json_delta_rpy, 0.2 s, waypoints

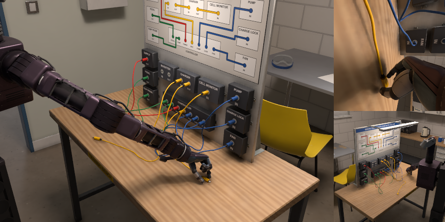R 433 -629 815, -7 -64 -77, 99 -10 0, 15, tips 13 20 104, 13 58 106, 5 36 62, -8 34 55, -18 33 50. Base. Camera -382 -1138 1568, 68 58 -45, 65 -76 0

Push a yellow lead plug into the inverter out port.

{"arm": {"position": {"x": 0.1, "y": -0.8, "z": -2.6}, "rotation": {"roll": -0.2, "pitch": 0.0, "yaw": 0.0}, "thumb": {"thumb_x": -0.1, "thumb_y": 0.0, "thumb_z": -0.4}, "index": {"index_x": -0.1, "index_y": -0.3, "index_z": 0.0}, "middle": {"middle_x": 0.0, "middle_y": 0.1, "middle_z": 0.2}, "ring": {"ring_x": 0.0, "ring_y": -0.3, "ring_z": -0.6}, "little": {"little_x": 0.5, "little_y": 0.0, "little_z": -0.3}}}
